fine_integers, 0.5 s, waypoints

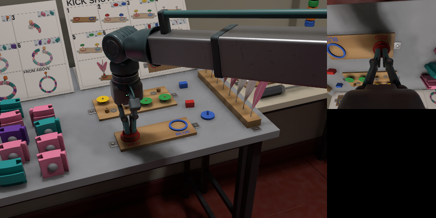R 690 444 43, 0 1 -100, 0 100 1, 5. Base. Camera -84 603 585, 81 -26 -53, -33 -94 -3
68972,44397,4269,-20,31407,99,452,0,0,0

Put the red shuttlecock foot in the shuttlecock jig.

69040,44401,3279,-22,31407,103,0,-10,0,0
